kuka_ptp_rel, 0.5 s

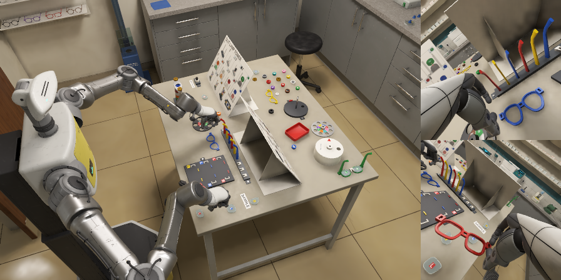R joints 45 76 -64 132 37 -59 66, 565 -271 149, 0 0 -100, 97 24 0, 1, tips 18 39 121, 19 63 122, 7 49 68, -11 46 60. L joints 50 55 -69 102 32 -59 72, 699 251 57, 0 0 -100, -100 -1 0, 12, tips 16 -31 122, 18 -70 123, 7 -47 80, -11 -44 71. Torso joints 809. Base. Camera 394 -929 1298, 16 65 -74, 95 -31 -7

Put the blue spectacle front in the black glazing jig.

R: GRIP(0.0)
L: PTP_REL {A1 -2.51, A2 -1.51, A3 -0.32, A4 -2.55, A5 -2.85, A6 2.27, A7 0.28}
L: GRIP(11.7)
